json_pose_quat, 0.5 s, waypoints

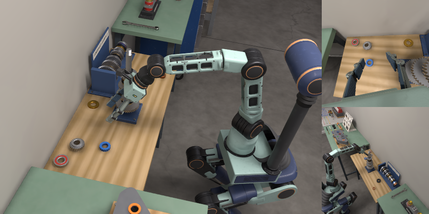R 632 3 164, 58 -2 -81, -4 -100 1, 77. Base. Camera 639 1014 1136, -15 -72 -68, -99 12 9
{"arm": {"position": [0.632, 0.003, 0.164], "rotation": [0.008, 0.952, -0.016, 0.305], "gripper": 0.077}, "base": [0.000, 0.000, 0.000]}

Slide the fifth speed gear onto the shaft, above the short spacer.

{"arm": {"position": [0.771, 0.046, 0.061], "rotation": [-0.038, 0.944, 0.113, 0.307]}}
